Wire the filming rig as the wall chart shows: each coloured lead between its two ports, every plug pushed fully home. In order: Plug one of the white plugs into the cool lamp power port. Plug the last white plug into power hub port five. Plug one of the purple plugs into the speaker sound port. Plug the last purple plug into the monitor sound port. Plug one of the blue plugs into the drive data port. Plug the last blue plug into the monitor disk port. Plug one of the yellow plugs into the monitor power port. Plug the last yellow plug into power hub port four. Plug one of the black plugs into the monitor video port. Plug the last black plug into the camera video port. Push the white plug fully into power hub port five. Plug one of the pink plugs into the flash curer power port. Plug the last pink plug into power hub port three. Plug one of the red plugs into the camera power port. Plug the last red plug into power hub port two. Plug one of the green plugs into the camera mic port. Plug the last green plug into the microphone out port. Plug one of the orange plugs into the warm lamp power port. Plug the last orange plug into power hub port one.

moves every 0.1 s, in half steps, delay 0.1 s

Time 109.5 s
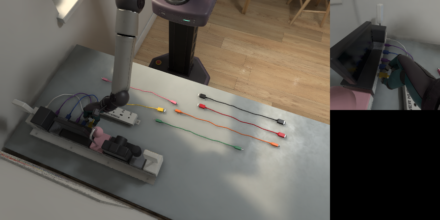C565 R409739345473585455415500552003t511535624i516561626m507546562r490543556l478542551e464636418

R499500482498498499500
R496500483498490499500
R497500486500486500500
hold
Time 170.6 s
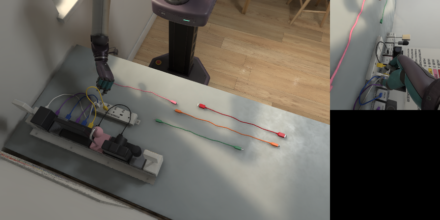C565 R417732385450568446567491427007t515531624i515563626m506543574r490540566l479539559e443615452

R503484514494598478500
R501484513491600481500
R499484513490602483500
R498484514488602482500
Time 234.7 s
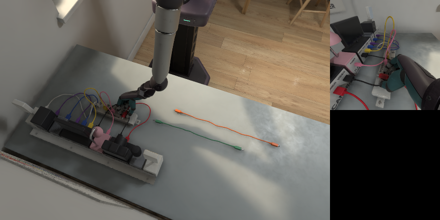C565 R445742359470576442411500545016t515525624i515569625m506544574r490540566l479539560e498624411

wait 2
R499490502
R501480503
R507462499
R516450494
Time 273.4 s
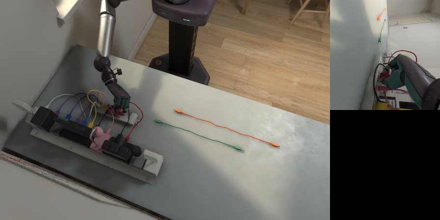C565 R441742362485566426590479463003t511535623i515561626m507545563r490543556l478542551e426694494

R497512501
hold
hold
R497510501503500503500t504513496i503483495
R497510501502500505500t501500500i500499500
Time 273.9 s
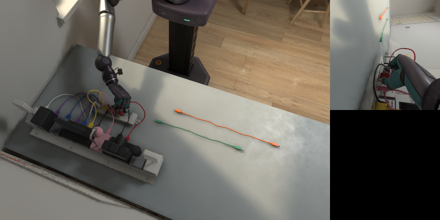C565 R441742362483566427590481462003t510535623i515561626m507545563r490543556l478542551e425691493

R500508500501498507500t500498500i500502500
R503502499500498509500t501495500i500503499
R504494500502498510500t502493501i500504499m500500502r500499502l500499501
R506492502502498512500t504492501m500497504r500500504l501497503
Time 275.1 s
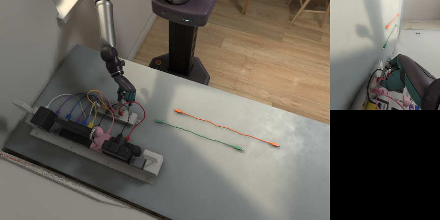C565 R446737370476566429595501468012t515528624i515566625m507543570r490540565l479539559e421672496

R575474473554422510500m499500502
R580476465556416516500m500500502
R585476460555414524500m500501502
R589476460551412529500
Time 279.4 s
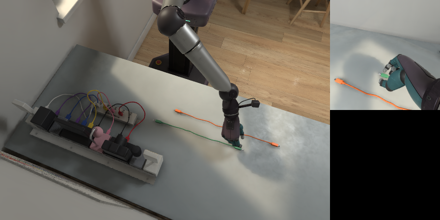C565 R576739325551584481465500406012t515528624i515566625m506544574r490540565l479539560e499645404

hold
R496506498
R495514491
R493528486
R493538482
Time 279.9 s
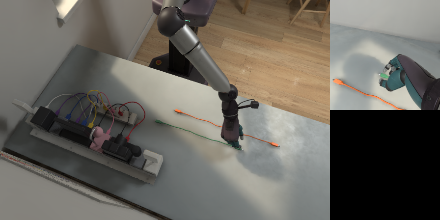C565 R575741324551584481465500406012t515528624i515566625m506544574r490540565l479539560e499646404

R492538483
R494536489
R496524494
R498516499
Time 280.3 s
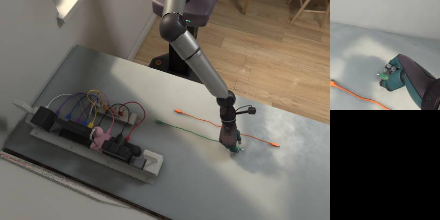C565 R574747321551584481465500406012t515528624i515566625m506544574r490540565l479539560e501652403

R499506502
hold
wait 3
Rt500505499i501494499m500500499r500501499l500500499
Rt500510498i501490498m500500497r500500497l500500497
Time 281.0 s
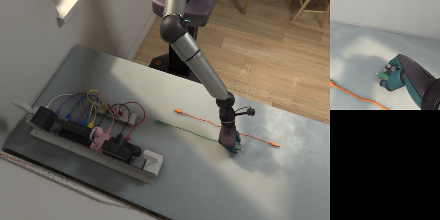C565 R574749321551584481465500406012t516528624i515566625m506544574r490540565l479539560e501654403

Rt500512497i501488497l501500497
Rt500512496i501489496m500500497r500500497
Rt500508498i501493498m500500497r500500497l501501498
Ri501493498m500500497l500500498
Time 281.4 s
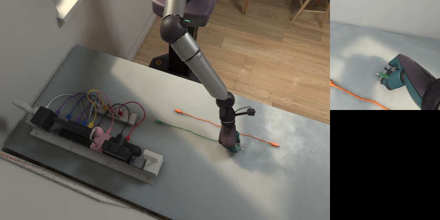C565 R574749321551584481465500406000t516535622i516558624m506544571r490540562l479539557e501654403

Ri501492498m500500497r500500497l500500498
Rt501509498i502490497m500500497r500501497l500500498
R499496502t501510497i502489496m500500497l500501498
R499486502t501512497i502488496m500500497r500501498l500501498
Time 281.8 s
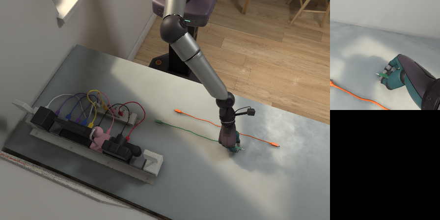C565 R574749321551584481465500406000t515536623i516558624m506544567r490540559l479540554e501654403

R498472504t502513496m500500497l500501498
R494448513501504503500i502487496m500501498r500501499
R487430529503508503500t502514495i502486495m500501498
R474418556503518508500t501515495i502485494r499501499l500501499e479416517
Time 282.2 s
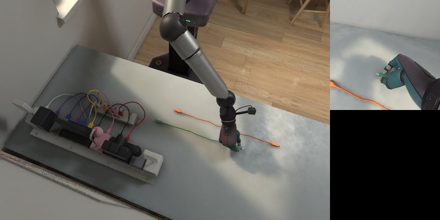C565 R574745321550584481464500407000t516536623i516558625m507544564r490541557l478541552e501650403

R462416582506526511500t502516495i503484494r499501499e476404525
R454416602507532514500t502518493i503481492e480398531
R450416611509534515500t503521492i504479491r500501499e489396536
R445418613511536516500t503523490i505476489e491398542
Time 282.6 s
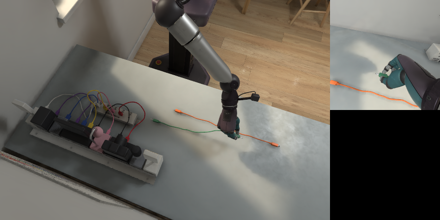C565 R569732332543587477452500412000t515536623i516558625m507545563r490542556l478542551e497635407

R442416610511536516500t503524489i505475488e493404547
R432416597512538514500t503525489e487410551
R420414583510538513500
R406414566510538511500
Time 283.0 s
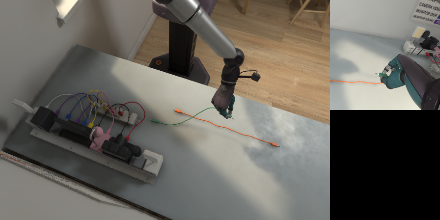C565 R558718350531592474435500424000t515537623i516557625m507545562r490543556l478542551e495618414

R396414555509536508500
R392414549508536506500
R389412546507538505500
R389412546507538503500e459432585
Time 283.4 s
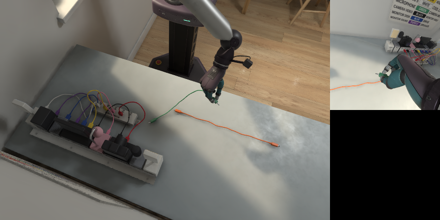C565 R542704360520594473420500440000t515537623i516557625m507545562r490543556l478542551e489604426

R389412546506538502500e461436590
R389414546504538502500
R390420542500538500500
R393446526498536499500
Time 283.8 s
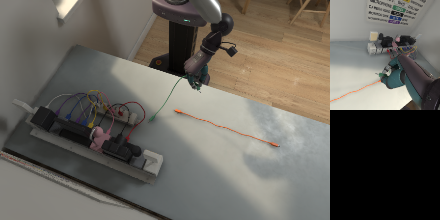C565 R523689367513595472409500459000t515537623i516557625m507545563r490543556l478542551e483592441

R397482501496536498500
R402526471494536499500
R405560448494538499500
R408580436491538500500
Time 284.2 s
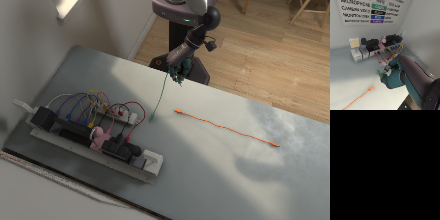C565 R505684368507594468402500479000t515537623i516557625m507545562r490543556l478542551e479588449

R409586432489538500500
R409588432487536501500
R409588432484536502500
R409590432484536502500
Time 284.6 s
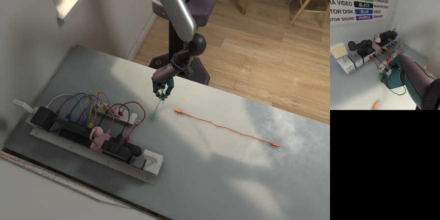C565 R489698357500593462400500501000t515537623i516557625m507545562r490543556l478542551e475599436

R409590432481538503500e483594429
R412588431481536503500
R416588433481534505500
R428586439485528504500
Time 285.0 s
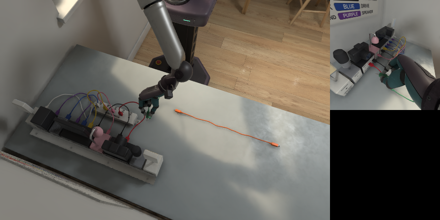C565 R474714344490589455403500522000t515537623i516557625m507545562r490543556l478542551e472614424

R443584445488522503500
R462576457
R476568466
R485556474
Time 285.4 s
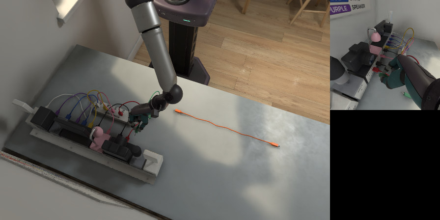C565 R463728334481585451407500536000t515537623i516557625m507545562r490543556l478542551e473630415

R490548478
R494534484
R496524489
hold
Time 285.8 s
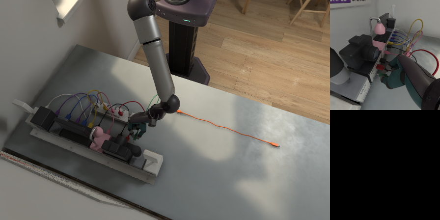C565 R461737330481585451407500537000t515537623i516557625m507545562r490543556l478542551e474639411

R498506499
hold
hold
hold
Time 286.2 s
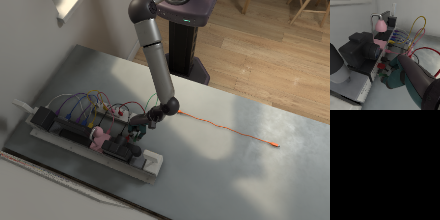C565 R460739329481585451407500536000t515537623i516557625m507545562r490543556l478542551e474641411

R499498502497506503500
R500498500494510504500
R500498496
R499498493495506502500
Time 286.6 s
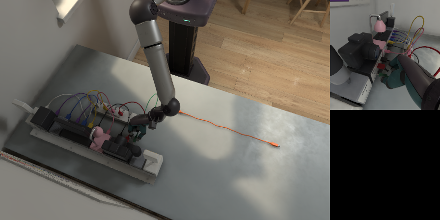C565 R460739329478584450408500539000t515537623i516557625m507545562r490543556l478542551e475642410

R496498494
R495498496
hold
Rt505524489
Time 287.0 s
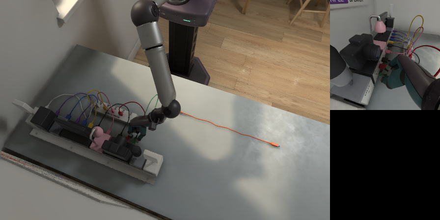C565 R460739327476583449409500541000t515537623i516557625m507545562r490543556l478542551e476643410

hold
hold
R501498498500508500500
R502498494500518500500
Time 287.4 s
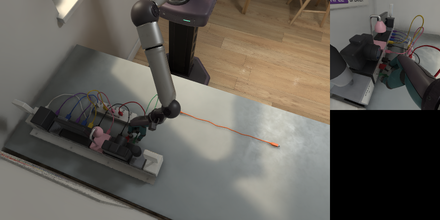C565 R460739327477583449409500541000t516537623i516557625m507545562r490543556l478542551e476643410

R505498489500526500500
R504498486500528500500
R500498485498520499500
R496498483498512499500
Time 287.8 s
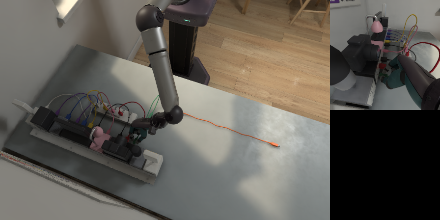C565 R460739326470583453416499553000t515537623i516558625m507545563r490543556l478542551e480648407

R493498482
R491498481
R491498481498492499500
R491500485498486499500t509521491i505474488
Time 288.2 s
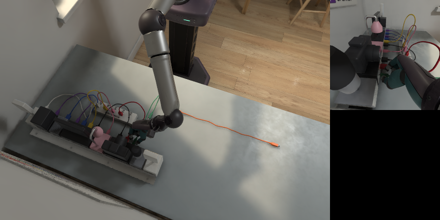C565 R459739324468583454418500557000t512539622i516559625m507545563r490543556l478542551e482651406

hold
hold
hold
hold
